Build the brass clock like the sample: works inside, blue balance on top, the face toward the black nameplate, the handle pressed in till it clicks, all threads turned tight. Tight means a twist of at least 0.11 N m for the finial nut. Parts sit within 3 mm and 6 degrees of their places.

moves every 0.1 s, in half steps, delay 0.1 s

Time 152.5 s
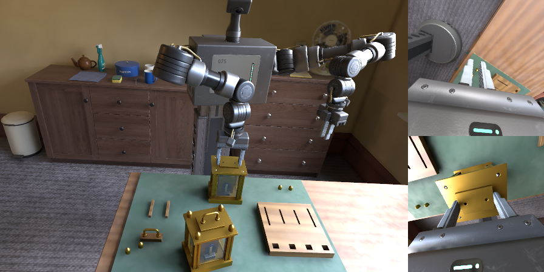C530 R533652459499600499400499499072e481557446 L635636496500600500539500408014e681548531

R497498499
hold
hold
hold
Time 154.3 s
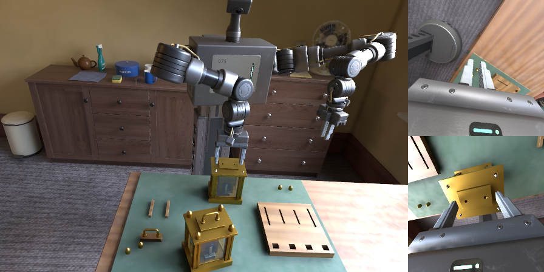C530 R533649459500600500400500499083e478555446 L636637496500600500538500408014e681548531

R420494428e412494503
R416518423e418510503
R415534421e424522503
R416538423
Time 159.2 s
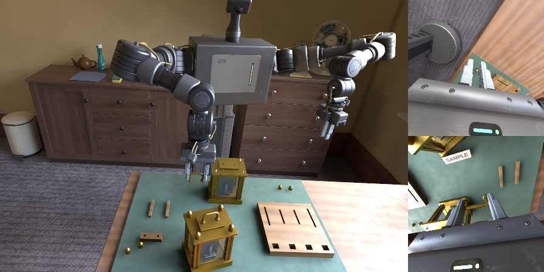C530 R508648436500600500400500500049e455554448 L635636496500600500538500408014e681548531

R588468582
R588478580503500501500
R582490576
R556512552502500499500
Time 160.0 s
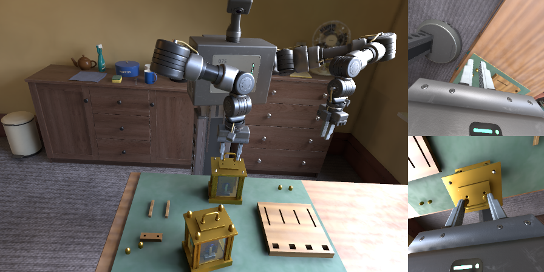C530 R533646459500600502400500500049e478554447 L636637496500600500539500408014e681548531

R501500502
hold
hold
R499502498
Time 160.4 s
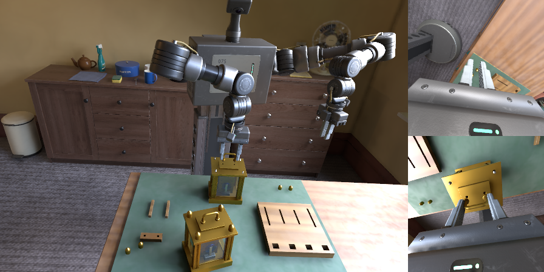C530 R533646460500600502400500500049e478554447 L636637496500600500538500408014e681548531

R500506500
R501508502
R501508502
R500508500e504500500
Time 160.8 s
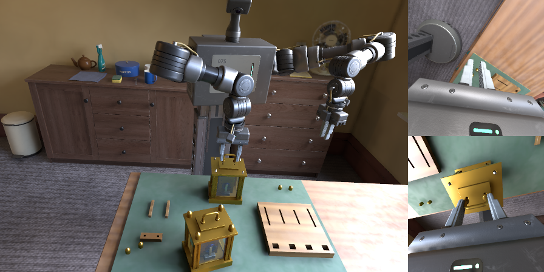C530 R533647460500600502400500500049e478555446 L635636496500600500539500408014e681548531

R500508500
R498508501
R498508501
hold
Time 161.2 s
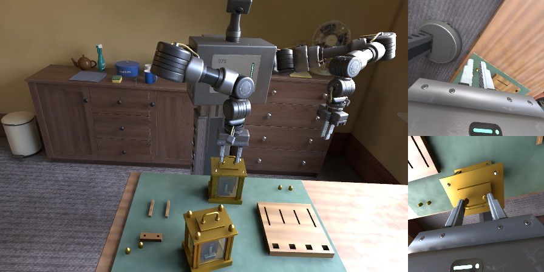C530 R533649460500600502400500500049e479556446 L635637496500600500539500408014e681548531

hold
hold
R500506500
R500512500
R500516500
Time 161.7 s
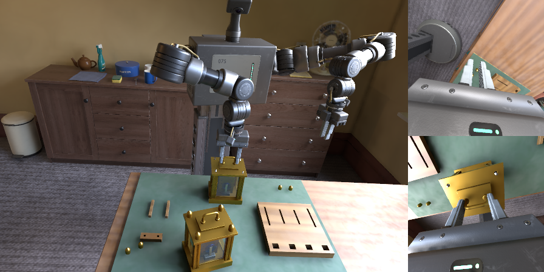C530 R533650459500600502400500500049e479556446 L635636496500600500539500408014e681548531

R500522500
R500528500
R498530501
hold
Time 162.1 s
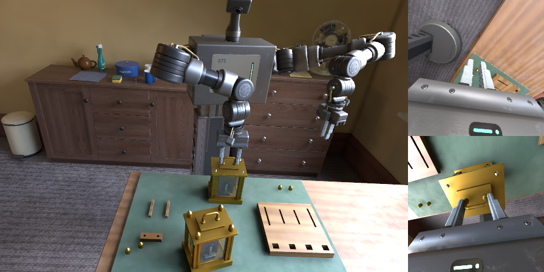C530 R533650459501600501400501500049e479557446 L635636496500600500538500408014e681548531

hold
hold
hold
R498520501
R498510501
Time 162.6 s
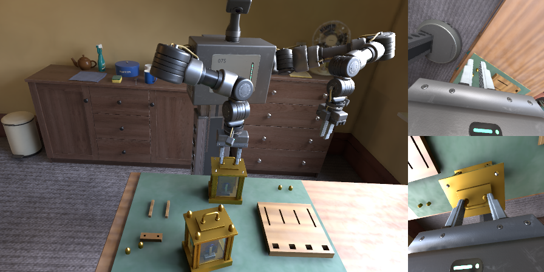C530 R533650459501600501400501500049e479557446 L635636496500600500538500408014e681548531

R500500500
R500492500
R498490501
hold
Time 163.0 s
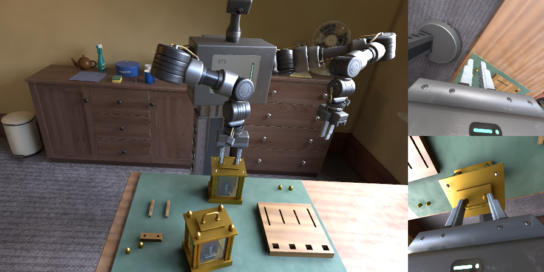C530 R533650459500600502400500500049e479557446 L635637496500600500539500408014e681548531

R501494502
hold
hold
R500502500
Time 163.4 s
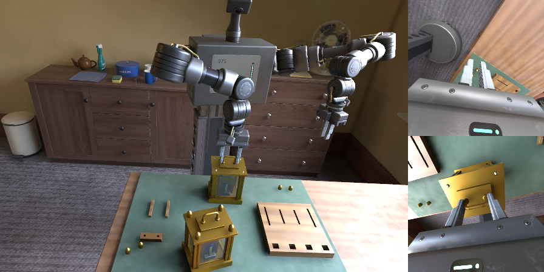C530 R533649459500600502400500500049e479556446 L635636496500600500539500408014e681548531

R500506500
hold
hold
hold
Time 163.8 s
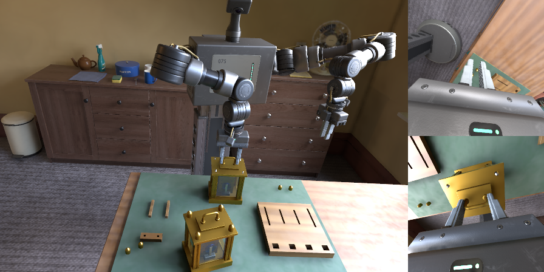C530 R533650459500600502400500500049e479557446 L635636496500600500539500408014e681548531

hold
R498500501500500500514
hold
hold
hold
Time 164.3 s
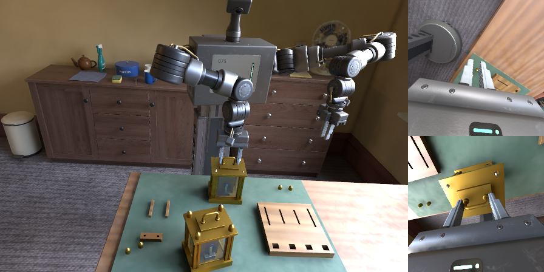C530 R533650459500600501400500500063e478557446 L635636496500600500538500408014e681548531

R500500500
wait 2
R500474500
R497446499500498500500
R484426487500490500500
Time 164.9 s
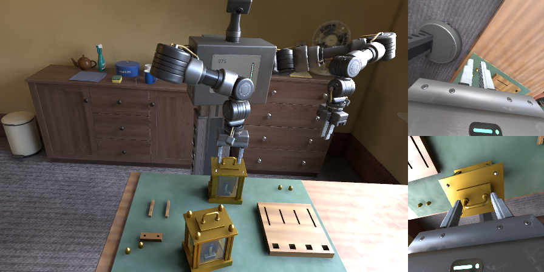C530 R533648459500600502400500500063e478555446 L635637496500600500539500408014e681548531

R465422470500480500471e455430523
R439454446500470500500e435448520
R417494426500460500500
R409526417500456500500
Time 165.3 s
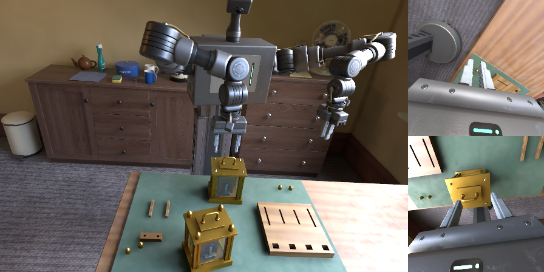C530 R526634453500600501401500485061e468543450 L636637496500600500538500408014e681548531

R409542417498456501500
R413548422498458501500
R416552425498458501500e447530501
R416556425498458501500e456528502
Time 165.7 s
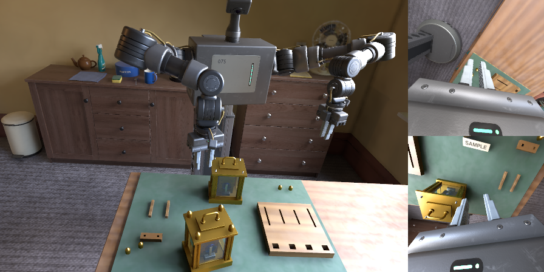C530 R506642435500600501411500454034e452549450 L635636496500600500538500408014e681548531

R416556425498458501500
R416558423499456498500e465546498
R417556422499456498500e467554497
R416556423498458501500e475558496
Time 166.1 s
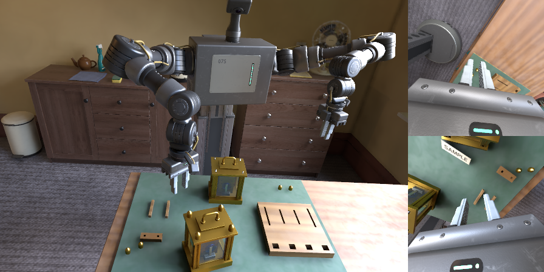C530 R488654418500600501430501428034e443557450 L635637496500600500539500408014e681548531

R418556424498458501500e487560494
R418556424498458501500e499558492
R418556424498458501500e513564489
R421558427498460501500e529570485
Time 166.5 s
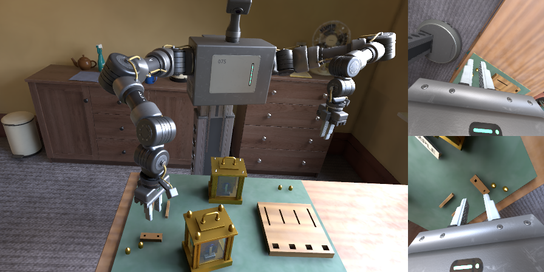C530 R469666402500600501456501410034e441570449 L635636496500600500539500408014e681548531

R431558434499464498500e549570484
R455550455497474499500e544560488
R480540475498486501500e537546495
R495524491498494501500e518526497
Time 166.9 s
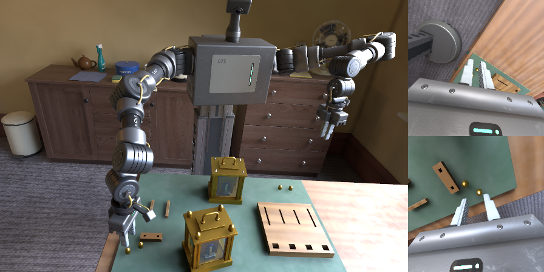C530 R453679388500600501481501402034e451586446 L635637496500600500538500408014e681548531

Re504508499
R502500499
hold
hold
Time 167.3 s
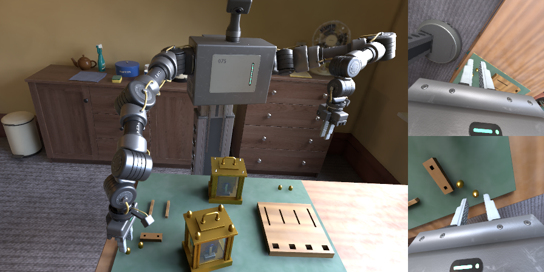C530 R453681387500600500483500401034e452588446 L635636496500600500539500408014e681548531

hold
R502500499
hold
hold
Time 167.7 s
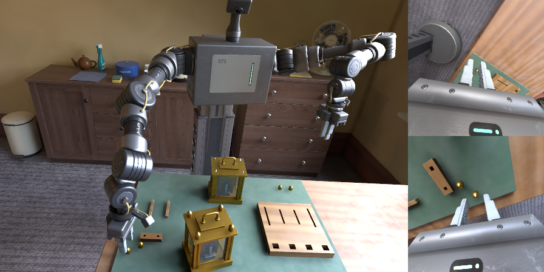C530 R453681387500600500483500401034e452588446 L635637496500600500538500408014e681548531

hold
R503512501500484500500
R504524500500468500500
R503530501500474500500
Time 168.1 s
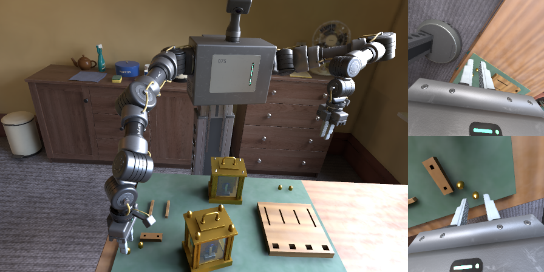C530 R453683387500600500491500400034e452588446 L635636496500600500538500408014e681548531

R500530500500488500466
R500520500
hold
hold
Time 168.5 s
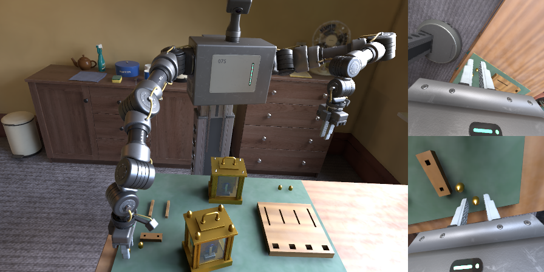C530 R454688387500600500500500400034e455592446 L635636496500600500539500408014e681548531

hold
hold
hold
hold
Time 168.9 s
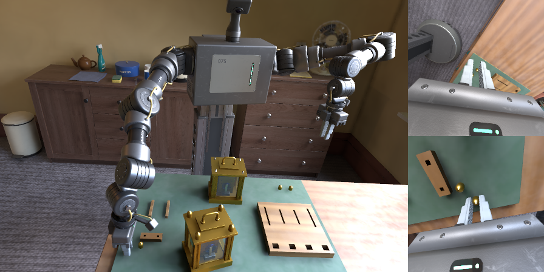C530 R454688387500600500500500400015e455592446 L635636496500600500539500408014e681548531

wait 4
R498500501
hold
R498500501
hold
hold
R504476505500496500500
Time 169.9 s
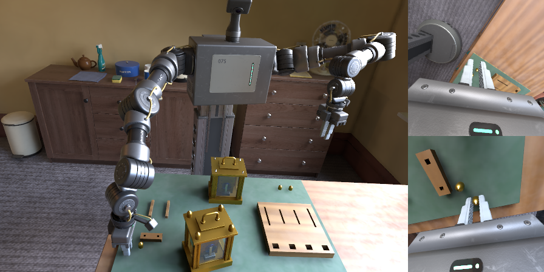C530 R453688387500600500500500400015e454592446 L635636496500600500539500408014e681548531

R513450512500490500500
R533430532500478500500
R555424554502464499500e443426513
R572426567502454499500
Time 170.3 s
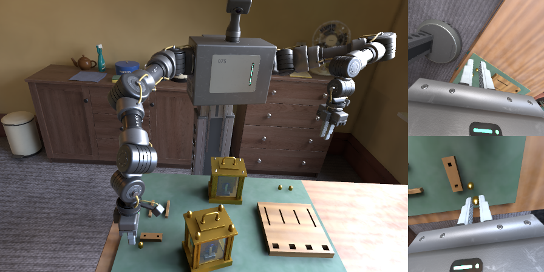C530 R460675394500600500517500401015e444578447 L635637496500600500538500408014e681548531

R582438576502450499500
R588450580502446499500
R590456582502444499500
R588458582502446499500
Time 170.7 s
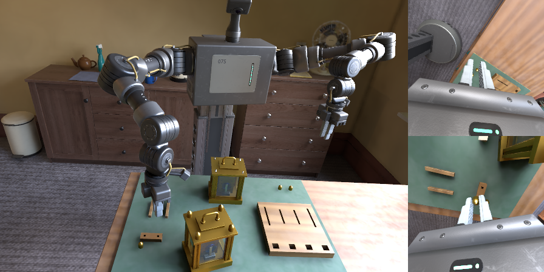C530 R476664408500600499550500413015e439569449 L635636496500600500539500408014e681548531

R589458584500446500500
R589458584502444499500
R589458584503444501500
R591458583503446501500e562456494
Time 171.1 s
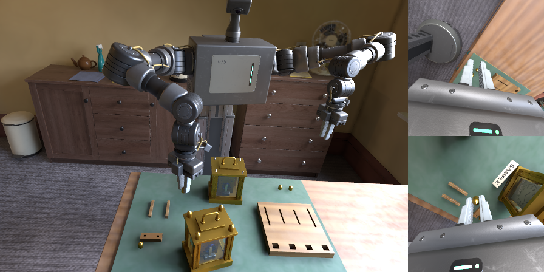C530 R498653428500600499584500445015e447558449 L635636496500600500539500408014e681548531

R591460583502446499500e570448497
R585464579502448499500e570456499
R576472572502452499500e568470500
R556494552502464499500
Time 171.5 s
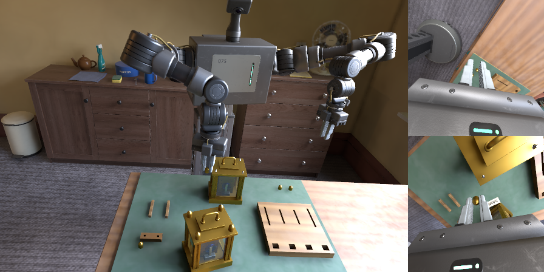C530 R515646444500600499597500477015e458550449 L636637496500600500539500408014e681548531

R530514529502480499500
R513516512502492499500
R503506503
hold
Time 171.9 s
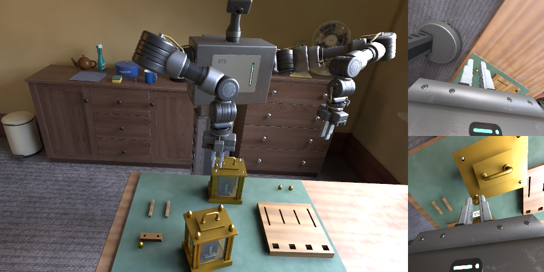C530 R521648449500600500600500491015e466550448 L635637496500600500538500408014e681548531

hold
R500502500
R502506499498500501500
R502508499
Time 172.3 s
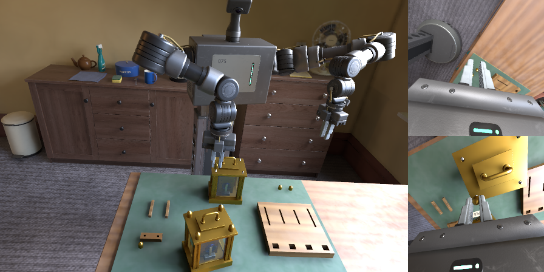C530 R521648449500600500600500491015e467550448 L635636496500600500539500408014e681548531

R500508500
R498508501
R498508501
R500508500
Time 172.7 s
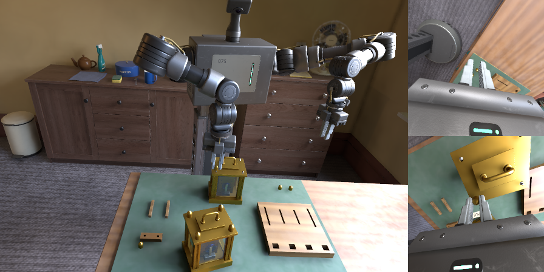C530 R521650449500600500600500491015e467551447 L635637496500600500539500408014e681548531

R500508500
hold
R499502498
hold
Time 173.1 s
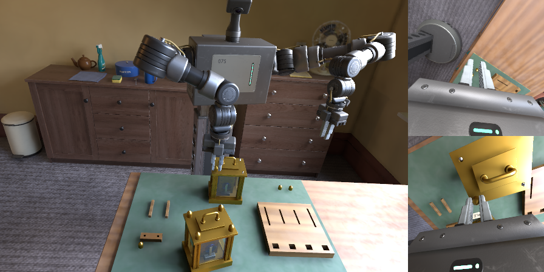C530 R521651449500600500600500491015e467552447 L635636496500600500539500408014e681548531

hold
R499500498500548500500
R499500498500596500500
R499500498500612500500
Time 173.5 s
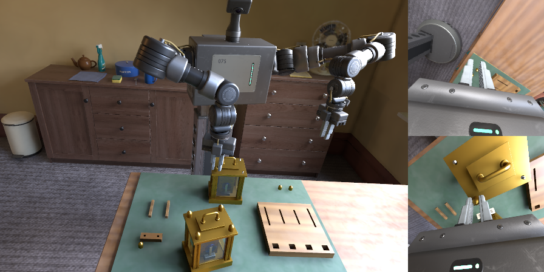C530 R521651449500600500594500466015e467553447 L635637496500600500539500408014e681548531

R499500498500614500500e495508498
R499500498500614500500
R499500498500616500500
R499500498500616500500
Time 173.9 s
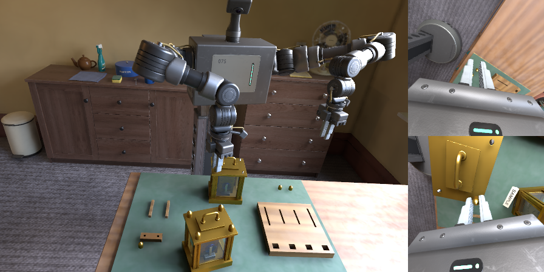C530 R521651449500600500536500407015e466556446 L636637496500600500539500408014e681548531

R499500498500614500500e495508498
R499500498500614500500
R499500498500612500500e498494501
R499500498500614500500e503486503
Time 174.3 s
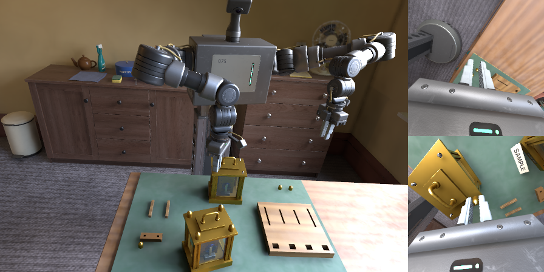C530 R521651449500600500451500413015e465558446 L635636496500600500539500408014e681548531

R497500499500614500500
R497500499500614500500
R497500499500612500500e497506499
R498500501500614500500e503488503
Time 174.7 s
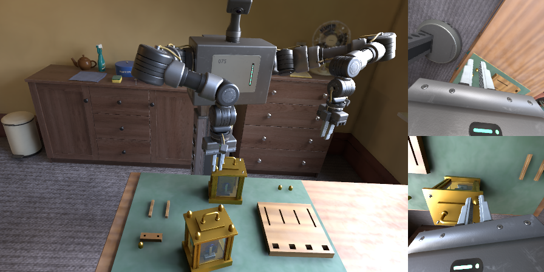C530 R521651449500600500402500480015e465558446 L636637496500600500539500408014e681548531

R498500501500614500500e503486503
R498500501500614500500
R500500500500614500500
R500500500500614500500e499508498
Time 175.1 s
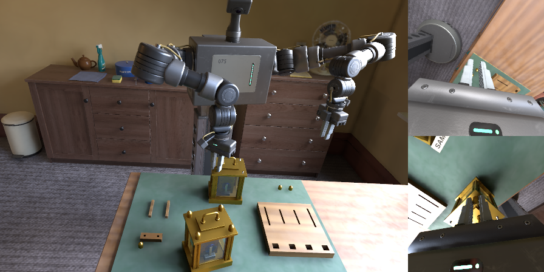C530 R521651449500600500421500562015e465557446 L636637496500600500539500408014e681548531

R500500500500614500500e503492501
R500500500500614500500e503486503
R500500500500614500500
R500500500500614500500
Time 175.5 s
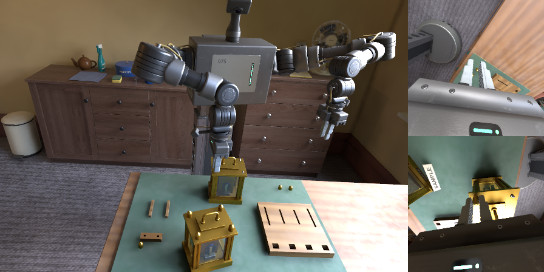C530 R521651449500600500507500600015e465557446 L635637496500600500538500408014e681548531

R500500500500614500500e499508498
R500500500500614500500
R500500500500608500500
R500500500500564500500
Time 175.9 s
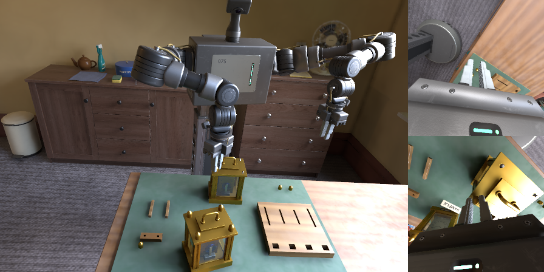C530 R521651449500600500574500568015e465559446 L635636496500600500538500408014e681548531

R500498500500522500500
R500498500500504500500
hold
hold
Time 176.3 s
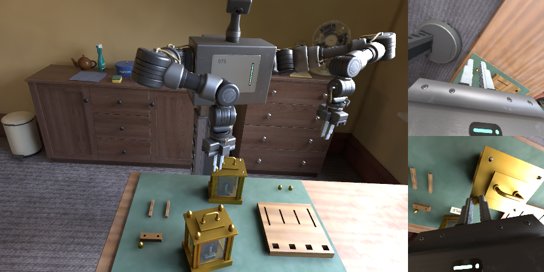C530 R521651449500600500585500552015e465560445 L635637496500600500539500408014e681548531

R499498498500450500510e501488502
R501498497500402500509
R502498499500384500500
R500500500500384500500e503486503
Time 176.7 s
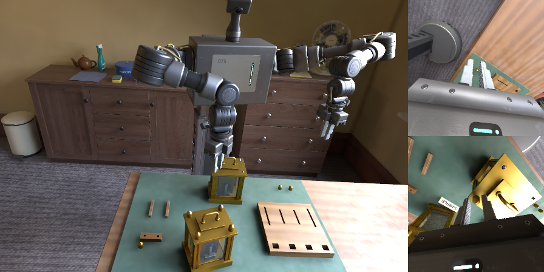C530 R521651449500600500552500585024e465559446 L635636496500600500539500408014e681548531

R498500501500382500500
R498500501500382500500
R500500500500384500500e503486503
R500500500500384500500
